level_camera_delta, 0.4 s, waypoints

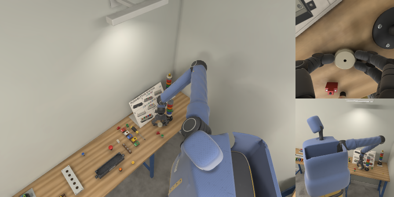R 102 1579 1047, -1 100 0, 99 1 10, 48, tips 0 -36 160, 15 33 160, -15 35 161. Base. Camera 2386, -1 75 66, 100 1 0

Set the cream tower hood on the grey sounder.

R503364489500500500485t500504499i500498499m500497499 B500500500
